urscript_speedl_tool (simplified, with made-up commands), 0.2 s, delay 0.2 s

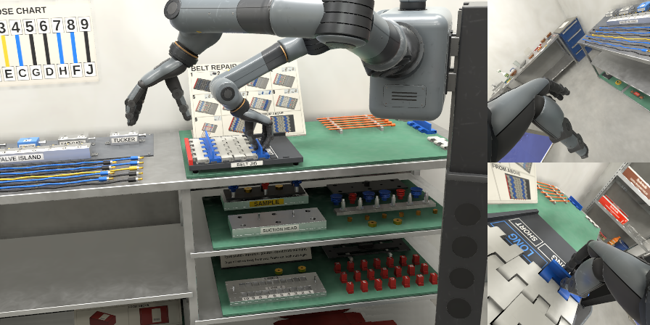R 33 527 1797, 4 100 2, 95 -5 32, 2, tips 17 35 123, 24 55 125, 6 52 124, -13 49 121. L -195 296 1262, 0 100 0, 100 0 4, 96, tips 17 13 122, 29 -106 123, 6 -107 125, -18 -107 121. Base. Camera 598, -1 31 95, 100 3 0

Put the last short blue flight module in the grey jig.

right: speedl(in_tool([0.000, 0.000, 0.000, 0.00, 0.00, 0.00]), a=5)
right: rq_move(229)
right: set_thumb([0.000, -0.021, 0.001])
right: set_index([0.003, 0.020, 0.001])
right: set_middle([0.000, 0.030, 0.001])
right: set_ring([-0.003, 0.024, 0.000])
left: speedl(in_tool([0.000, 0.000, 0.000, 0.00, 0.00, 0.00]), a=5)
left: rq_move(0)
left: set_thumb([0.000, 0.000, 0.000])
left: set_index([0.000, 0.000, 0.000])
left: set_middle([0.000, 0.000, 0.000])
left: set_ring([0.000, 0.000, 0.000])
set_base([0.000, 0.000, 0.00])
